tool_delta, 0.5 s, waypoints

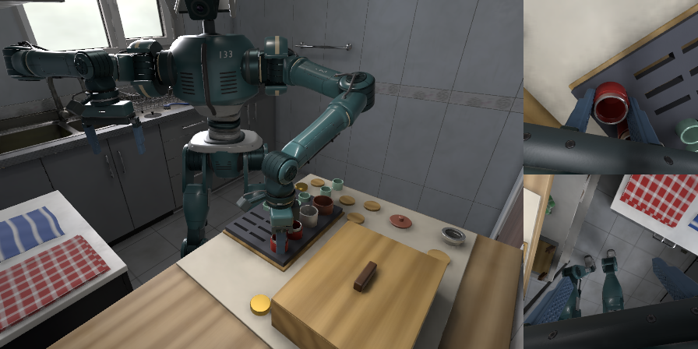R -382 288 681, 0 100 0, -100 0 5, 110. L 32 486 535, 0 100 1, -5 -1 100, 43. Base. Camera 534, -1 48 88, 100 3 0

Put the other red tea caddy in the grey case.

L500500500500500500515 B500500500
